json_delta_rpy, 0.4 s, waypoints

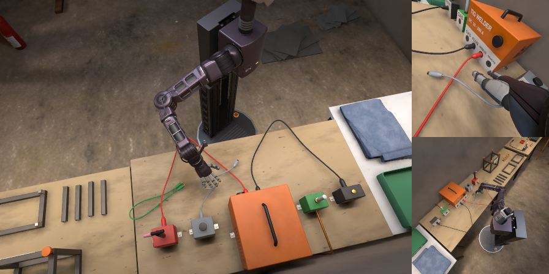R 309 -484 967, -22 23 -95, 97 -9 -24, 41, tips 58 74 73, 29 123 78, 5 132 82, -19 122 82, -41 104 69. Base. Camera 621 -721 2123, -34 27 -90, 67 74 -3

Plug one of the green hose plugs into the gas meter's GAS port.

{"arm": {"position": {"x": 0.0, "y": 0.4, "z": -0.9}, "rotation": {"roll": 0.0, "pitch": 0.1, "yaw": 0.0}, "grip": 0.50, "thumb": {"thumb_x": -0.4, "thumb_y": -0.4, "thumb_z": 0.4}, "index": {"index_x": 0.3, "index_y": 0.5, "index_z": -0.6}, "middle": {"middle_x": -0.2, "middle_y": 0.0, "middle_z": 0.0}, "ring": {"ring_x": -0.1, "ring_y": 2.1, "ring_z": -3.1}, "little": {"little_x": 0.1, "little_y": -0.1, "little_z": 0.1}}, "base": {"forward": -0.5, "left": -0.6, "turn_left": 0.0}}
